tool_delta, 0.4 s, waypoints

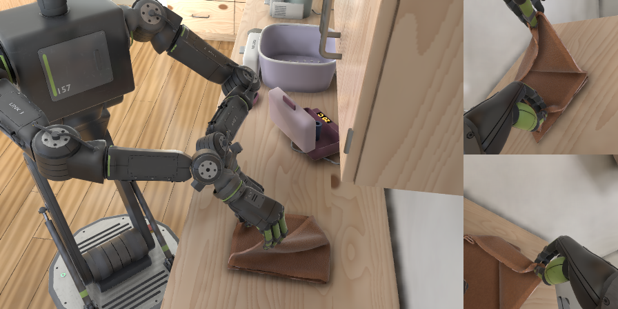R 90 832 664, 20 97 -9, 90 -22 -38, 0, tips 15 40 123, 21 55 125, 4 54 125, -13 49 121, -27 51 109. L 36 950 809, -3 100 3, -88 -4 47, 2, tips 16 -41 122, 21 -59 125, 4 -57 124, -12 -54 121, -27 -56 109. Camera 991, 0 67 75, 100 0 0

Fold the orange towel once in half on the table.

R463525434484496511500t503519492i499487495m500495498r500500500l500500500 L502500515498500500498t501484494i500511496m500505498r500500500l500500500
